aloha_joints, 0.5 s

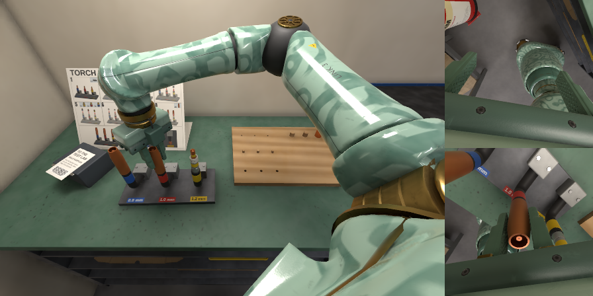R joints 114 30 -104 98 132 -99 81, 504 -125 170, -1 0 -100, 26 -97 0, 27. L joints 144 65 -109 123 158 -121 98, 383 290 299, 0 0 -100, 0 -100 0, 110. Torso joints 273. Base. Head -40 44. Camera 156 -53 512, 55 -46 -69, -64 -77 0
[2.515, 1.131, -1.905, 2.138, 2.759, -2.118, 1.715, 1.00, 1.993, 0.522, -1.810, 1.705, 2.307, -1.731, 1.415, 0.25, 0.273, 0.000, 0.000, 0.000, -0.698, 0.766]

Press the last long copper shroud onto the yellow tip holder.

[2.515, 1.131, -1.905, 2.138, 2.759, -2.118, 1.715, 1.00, 1.994, 0.522, -1.810, 1.704, 2.309, -1.732, 1.415, 0.33, 0.273, 0.000, 0.000, 0.000, -0.698, 0.766]
